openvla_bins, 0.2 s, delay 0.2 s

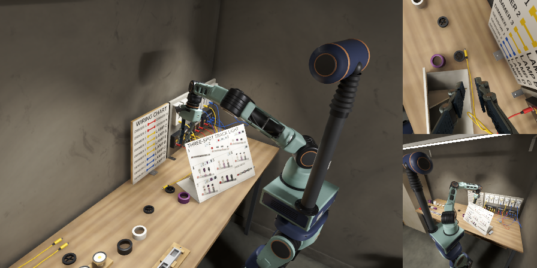R -92 38 1598, -25 93 27, -77 -36 53, 25. Base. Camera 1036, 10 -87 -48

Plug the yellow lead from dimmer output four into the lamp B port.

118 163 134 122 118 130 46 128 128 128
